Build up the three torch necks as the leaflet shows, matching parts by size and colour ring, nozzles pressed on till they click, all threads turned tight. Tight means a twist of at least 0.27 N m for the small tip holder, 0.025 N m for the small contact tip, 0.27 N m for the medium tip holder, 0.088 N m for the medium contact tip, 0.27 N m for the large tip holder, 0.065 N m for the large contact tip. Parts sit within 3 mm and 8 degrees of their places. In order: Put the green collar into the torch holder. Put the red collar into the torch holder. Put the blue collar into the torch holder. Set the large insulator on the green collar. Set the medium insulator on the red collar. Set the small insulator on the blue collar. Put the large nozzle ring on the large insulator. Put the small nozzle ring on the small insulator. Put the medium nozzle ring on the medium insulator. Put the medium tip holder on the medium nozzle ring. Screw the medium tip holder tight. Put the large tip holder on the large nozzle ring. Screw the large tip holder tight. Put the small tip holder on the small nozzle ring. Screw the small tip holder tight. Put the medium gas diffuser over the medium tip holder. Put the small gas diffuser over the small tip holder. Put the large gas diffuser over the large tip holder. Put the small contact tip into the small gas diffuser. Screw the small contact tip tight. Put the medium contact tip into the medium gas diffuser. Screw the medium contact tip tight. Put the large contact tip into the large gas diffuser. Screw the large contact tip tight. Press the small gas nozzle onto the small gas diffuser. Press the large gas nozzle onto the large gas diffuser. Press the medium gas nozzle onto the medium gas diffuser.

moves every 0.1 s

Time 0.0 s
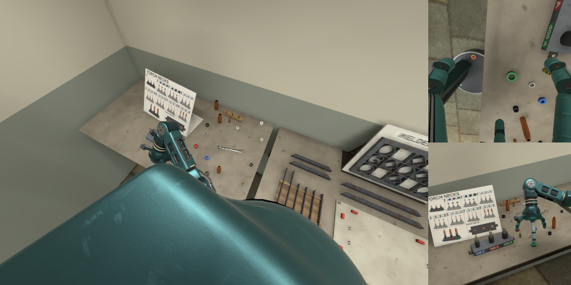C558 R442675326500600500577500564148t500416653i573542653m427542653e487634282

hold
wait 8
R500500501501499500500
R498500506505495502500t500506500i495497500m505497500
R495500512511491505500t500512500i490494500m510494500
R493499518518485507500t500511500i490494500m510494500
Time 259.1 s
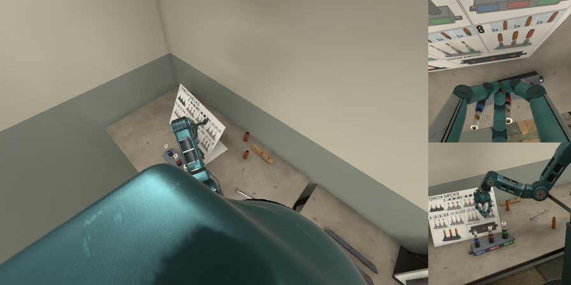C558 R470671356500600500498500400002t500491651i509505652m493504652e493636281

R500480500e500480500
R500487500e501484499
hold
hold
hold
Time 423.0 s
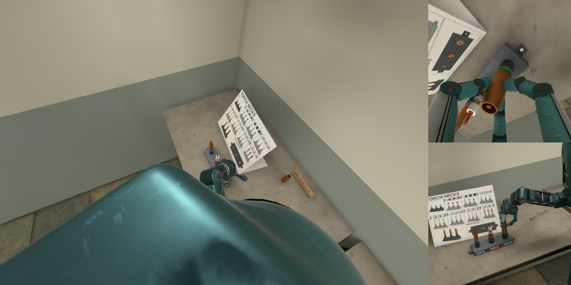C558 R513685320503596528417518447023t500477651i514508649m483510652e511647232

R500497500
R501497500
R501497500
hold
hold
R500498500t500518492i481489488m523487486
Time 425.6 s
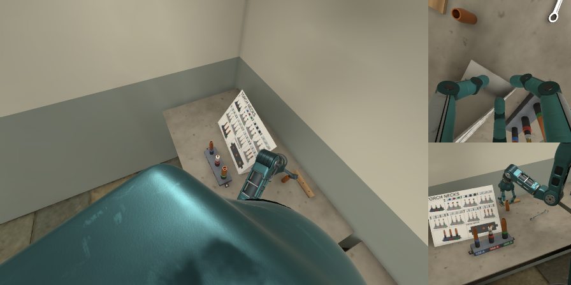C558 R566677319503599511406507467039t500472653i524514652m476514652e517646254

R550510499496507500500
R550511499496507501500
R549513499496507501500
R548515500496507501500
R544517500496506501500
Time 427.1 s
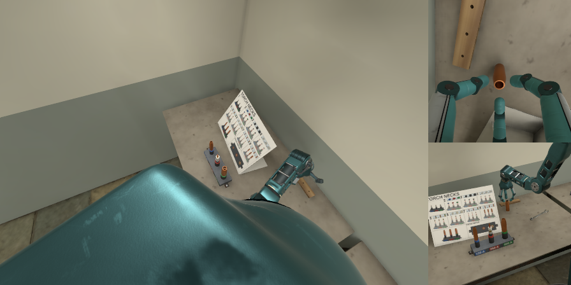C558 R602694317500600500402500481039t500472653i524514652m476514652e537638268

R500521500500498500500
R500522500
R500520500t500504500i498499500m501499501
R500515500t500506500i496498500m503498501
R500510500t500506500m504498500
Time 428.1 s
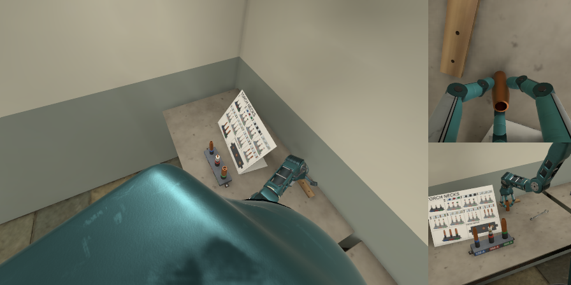C558 R602705318500600500402500480024t500481654i518511653m482510653e538638268

R497490499t500508496i492495496m508495495
R493481498500499500500t500512494i488493493m513492492
R479476494500497500500t500512494i486492493m514492492
R463475490500494500500
R452479488500491500500
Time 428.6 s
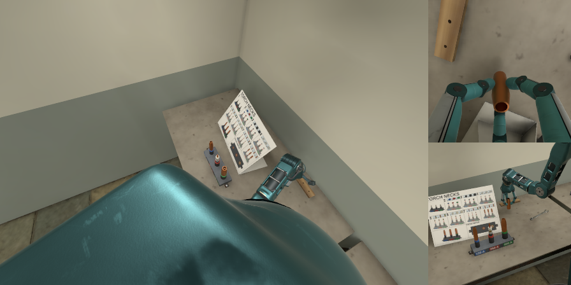C558 R590694314501600500404501473021t500483652i517510652m483510652e530642263

R447483490500489500500
R446484496499487501500t500511495
R448483503499485501500
R449481509500484501500
R450479513500483501500
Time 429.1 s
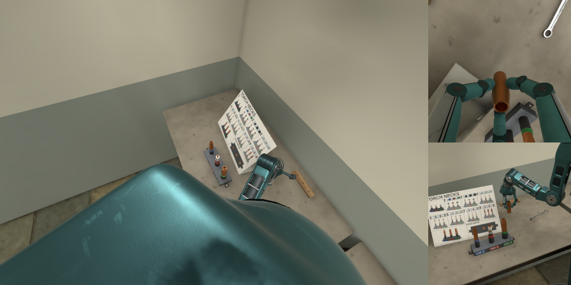C558 R562684315501600500414501449021t500483652i517510652m483510652e516647252

R451477517500481501500
R452477519500480501500
R453477520500481501500
R454476521500481501500
R455476522500481501500
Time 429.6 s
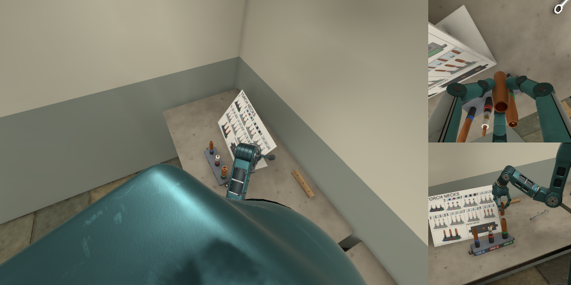C558 R537672325501600500437501422021t500483652i517510652m483510652e513647254

R455477523500480501500
R455478523500480501500
R455479522500481501500
R455481521500481501500
R457486520500482501500
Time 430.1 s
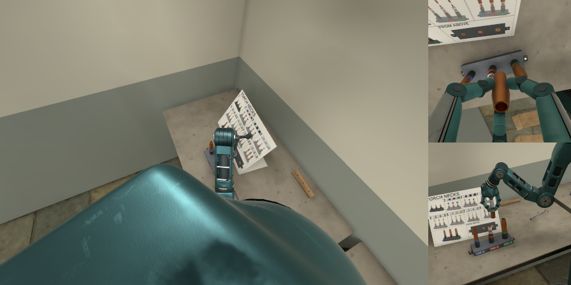C558 R513661337500600500469500405021t500483652i517510652m483510652e509644266

R468495516500486500500
R479503510500491500500
R490504504500496501500
R498501501
hold
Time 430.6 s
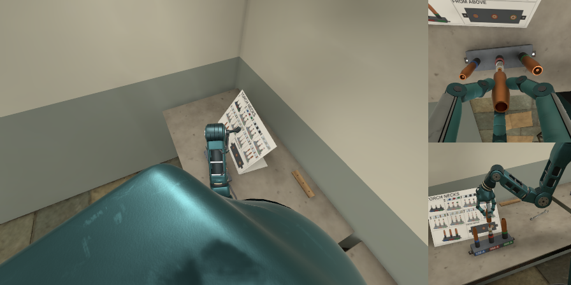C558 R505661341500600500480500402021t500483652i517510652m483510652e506642270

hold
R500506501499500500500
R500514502498500500500
R500521501
R500524500
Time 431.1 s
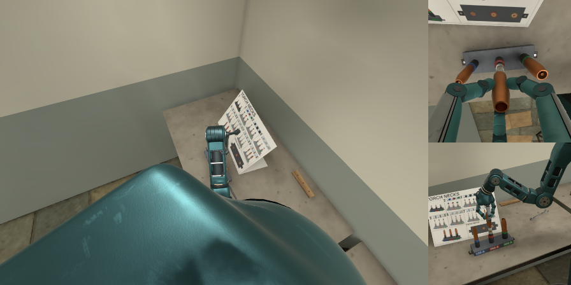C558 R505668341500600498480498402021t500483652i517510652m483510652e507643269

R500526500
R500526499
R500523500
R500518500
R500510500
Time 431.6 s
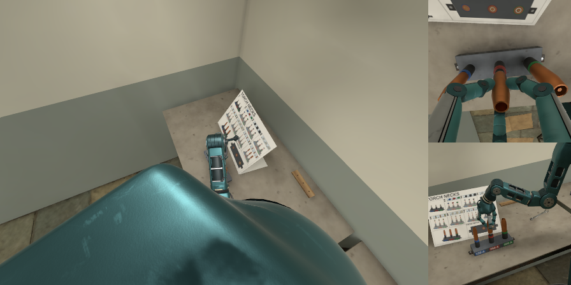C558 R505680341500600498480498402021t500483652i517510652m483510652e507645264

hold
hold
hold
R500500500t500519490i477486485m523486486
R500502500t500530481i465479472m535480472
R500505500t500533477i462477466m539477466
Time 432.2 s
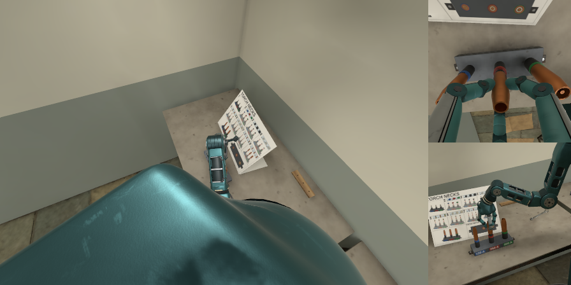C558 R505681341500600498480498402020t500483652i517510651m484509652e507645263

R500508500i462477466
R500510499i462477467
R500511499t500532478i462477467
R500512500i462477467
R500514500
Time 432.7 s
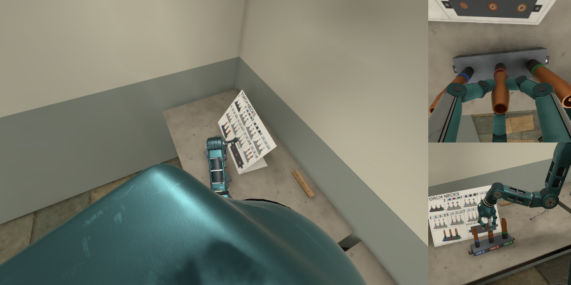C558 R505685342500600499480499402019t500484651i516509651m484509651e507645263

R500513499
hold
R500509500
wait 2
R500506500
R500502500
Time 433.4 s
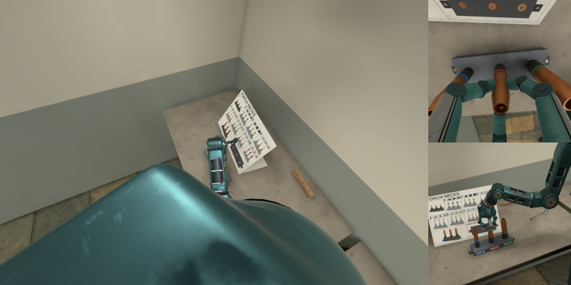C558 R505685342500600499480499402019t500484651i516509651m484509651e507645262

R500500500
R500497500
hold
hold
R500499500t500525485i469482478m531482477
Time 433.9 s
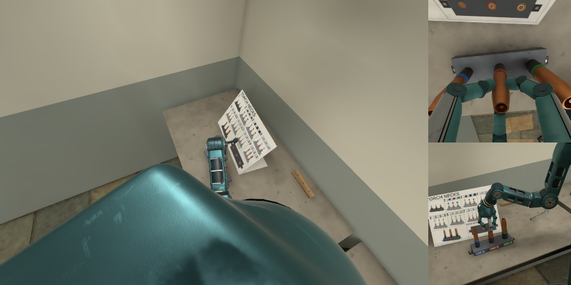C559 R505685341500600498480498402019t500484651i516510651m484509651e507645261

R500500500t500509496i488493494m512493494
Rt500499500i500500501m500500501
Rt500499500i501500500m499500500
Rt500499499i501501499m499501499
R500499500t500499499i501501499m499501499
R500491500t500494500i504503500m496502500
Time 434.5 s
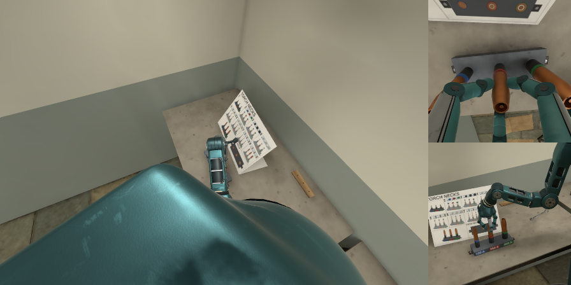C558 R505685341500600498480498402025t500481652i519511652m482511652e507645262

R500481500t500492500i506503500m494503500
R500473499t500494501i504503501m496502501
R500468498t500496501m497502501
R500464493t500493501i506503501m494504501
R501461487500500499500t500489500i509505500m490506500
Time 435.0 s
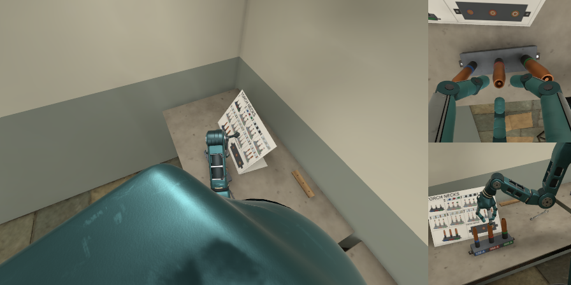C558 R505670340500600499480499402041t500471652i525514652m475514653e507644266

R501459482500501500500t500490500
R501459480500501500500
R501468484500501500500
R500479489500501500500
R500489495
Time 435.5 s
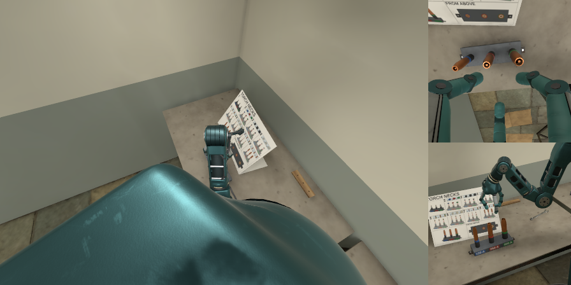C558 R505653332500600500478500402060t500462652i533519652m467519653e506643270

hold
hold
hold
hold
hold
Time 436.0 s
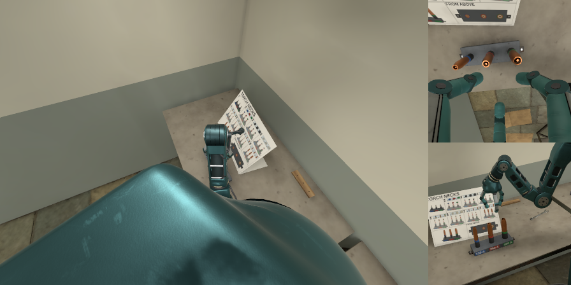C558 R505651331500600500478500402060t500462652i533519652m467519653e506642270

hold
hold
hold
hold
hold
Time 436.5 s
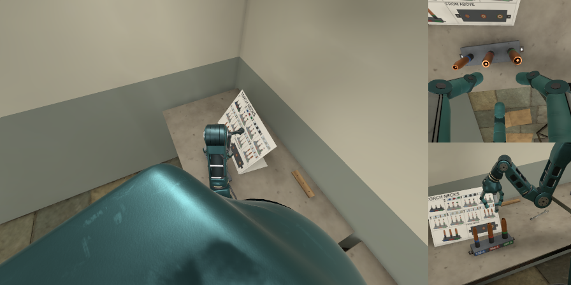C558 R505651331500600500478500402060t500462652i533519652m466519653e506642270

done
